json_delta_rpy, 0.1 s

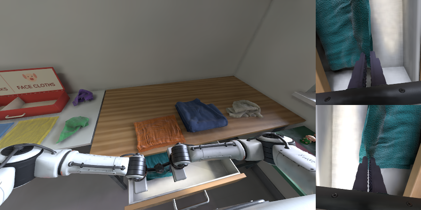R 324 -130 726, 12 0 -99, 99 0 12, 4. L 320 28 724, 13 0 -99, -99 0 -13, 9. Base. Head -12 42. Camera 152 -17 1369, 73 -15 -67, -21 -98 0

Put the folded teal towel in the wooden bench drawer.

{"right": {"position": {"x": 0.1, "y": 0.0, "z": 4.2}, "grip": 0.24}, "left": {"grip": 0.03}}
